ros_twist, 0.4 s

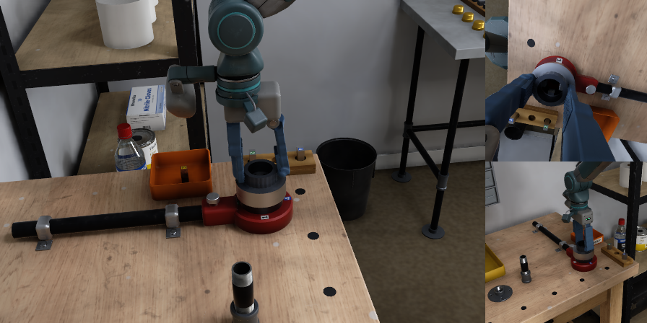R 643 -178 91, 0 0 -100, 95 -31 0, 52. Camera 862 514 594, -25 -79 -55, -94 33 -5

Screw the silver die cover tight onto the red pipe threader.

twist: {linear: {x: 0.000, y: 0.000, z: 0.000}, angular: {x: 0.00, y: 0.00, z: -0.01}}
gripper: {position: 0.070}
